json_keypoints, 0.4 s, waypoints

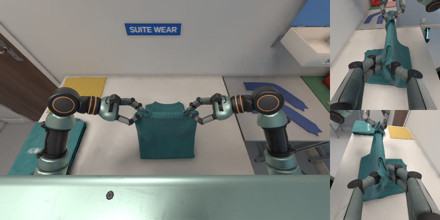R 376 -106 1051, 16 80 -58, 98 -8 17, 2, tips 0 -8 143, 12 9 145, -12 12 146. L 373 98 1052, 17 -80 -58, -98 -9 -17, 1, tips 0 9 143, 12 -9 145, -12 -11 146. Base. Head 0 58. Camera 118 -1 1480, 53 0 -85, 0 -100 0
{"right": {"points": [356.2, -202.0, 1120.6, 364.8, -105.1, 1049.5, 386.3, -106.8, 1053.2], "thumb": [0.0, -8.3, 143.1], "index": [11.5, 9.4, 145.4], "middle": [-11.5, 11.9, 146.4]}, "left": {"points": [352.2, 194.2, 1121.3, 362.6, 97.4, 1050.3, 383.2, 99.2, 1054.0], "thumb": [0.0, 8.6, 143.2], "index": [11.5, -8.5, 144.9], "middle": [-11.5, -10.6, 146.0]}, "base": [0.0, 0.0, 0.000], "head": [-0.001, 1.011]}

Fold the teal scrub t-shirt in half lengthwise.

{"right": {"points": [359.6, -201.8, 1119.8, 369.0, -105.1, 1048.7, 388.7, -106.6, 1052.0], "thumb": [0.0, 2.2, 138.2], "index": [11.5, 1.0, 141.7], "middle": [-11.5, 0.7, 141.6]}, "left": {"points": [355.6, 194.7, 1120.3, 366.4, 97.9, 1049.4, 386.1, 99.7, 1052.9], "thumb": [0.0, -1.6, 138.2], "index": [11.5, -1.2, 141.8], "middle": [-11.5, 0.0, 141.0]}, "base": [0.4, 0.1, 0.000]}
